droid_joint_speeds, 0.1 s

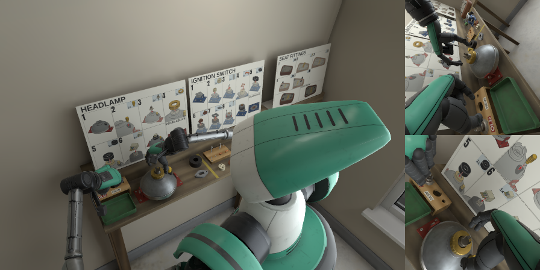R joints 75 30 -69 111 39 -93 66, 512 -31 129, 2 -4 -100, 100 4 1, 62, tips 12 8 124, 25 85 126, 7 86 126, -10 42 58, -22 41 53. L joints 58 50 -44 98 92 -67 -69, 553 159 128, 42 -7 -90, 8 100 -4, 18, tips 15 -24 124, 15 -70 126, 7 -43 74, -10 -40 66, -22 -39 59. Torso joints 254. Base. Camera -73 428 901, 49 -60 -63, -75 -66 5

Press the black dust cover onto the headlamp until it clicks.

[-0.04, 0.75, 0.05, 0.46, 0.21, 0.44, -1.02, 0.24, 0.010, 0.016, 0.001, -0.011, 0.001, 0.001, 0.000, -0.010, 0.001, -0.009, 0.013, 0.026, -0.002, 0.003, -0.017, 0.01, -0.01, 0.00, 0.00, -0.01, 0.00, 0.00, 0.82, 0.000, 0.000, 0.000, 0.000, 0.000, 0.000, 0.000, 0.000, 0.000, 0.000, 0.000, 0.000, 0.000, 0.000, 0.000, 0.000, 0.000, 0.000, 0.00]
